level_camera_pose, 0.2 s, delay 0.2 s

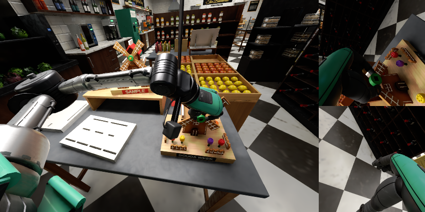R 529 157 -107, 0 100 0, 89 -1 45, 96, tips 15 -12 123, 21 106 124, 4 106 125, -13 107 122, -28 104 102. L 124 260 253, 10 90 43, -99 3 17, 14, tips 15 -26 124, 15 -64 125, 7 -45 63, -10 -43 56, -22 -42 50. Base. Head 25 30. Camera 450, -4 62 78, 100 7 0
R632539223500600500589499545096t500500500i500500500m500500500r500500500l500500500 L531565313510590543401503517014t500500500i500500500m500500500r500500500l500500500 B500500500 E500500

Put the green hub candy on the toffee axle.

L531565316510590543401503517000t501490498i502511497r499500500
